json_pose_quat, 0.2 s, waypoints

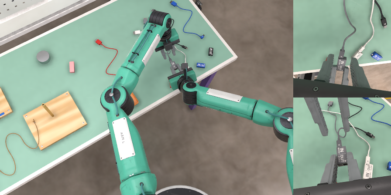R 710 259 920, 73 38 -56, 55 -82 17, 19. L 755 301 948, -13 -30 -94, 55 -82 19, 33. Camera 87 295 2162, 34 4 -94, 22 -97 4
{"right": {"position": [0.710, 0.259, 0.920], "rotation": [0.066, -0.832, -0.296, -0.464], "gripper": 0.019}, "left": {"position": [0.755, 0.301, 0.948], "rotation": [0.130, 0.947, 0.275, -0.105], "gripper": 0.033}}

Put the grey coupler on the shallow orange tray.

{"right": {"rotation": [0.067, -0.833, -0.296, -0.463], "gripper": 0.000}, "left": {"position": [0.753, 0.296, 0.933], "rotation": [0.128, 0.947, 0.278, -0.099]}}
